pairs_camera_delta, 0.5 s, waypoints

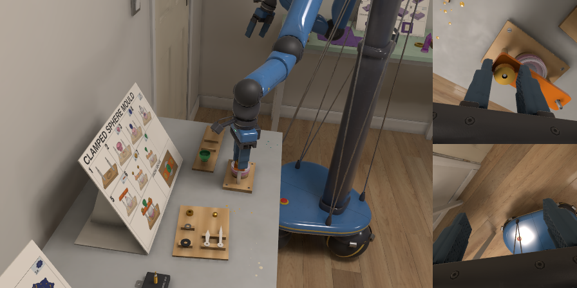R 182 -516 2030, -36 76 54, 68 -18 71, 94. L 71 49 1277, -6 84 54, -27 -54 80, 33. Base. Camera 1623, 6 -84 -54

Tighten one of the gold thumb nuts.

R: position x=+0 y=+0 z=+0 | L: position x=+0 y=+0 z=+0 rotation rx=+1.0 ry=-12.8 rz=-8.3 grip=-8 | base forward=+0 left=+0 turn_left=+0.0
